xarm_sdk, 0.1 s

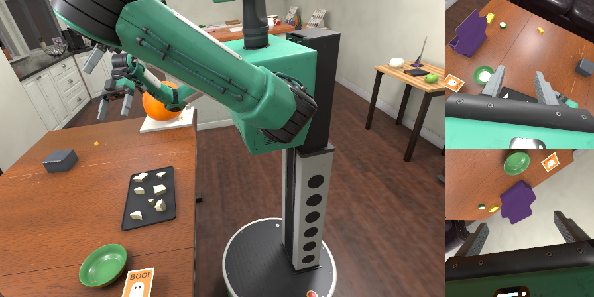R 540 -100 1176, 32 71 -63, -82 54 20, 110. L 533 -35 1352, 75 17 -64, 23 -97 1, 50. Base. Camera 282 740 1489, -10 -84 -54, -97 19 -12
right.set_servo_cartesian([540.1, -100.1, 1176.2, 162.4, 48.4, -137.0])
right.set_gripper_position(850)
left.set_servo_cartesian([532.8, -35.2, 1352.3, 179.4, -50.0, 13.6])
left.set_gripper_position(386)
base.move(0.0, 0.0, 0.0)

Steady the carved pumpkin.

right.set_servo_cartesian([540.3, -97.1, 1176.4, 162.5, 48.4, -136.9])
left.set_servo_cartesian([533.0, -31.8, 1352.4, 179.2, -50.0, 13.8])
base.move(-0.5, -11.8, -1.0)
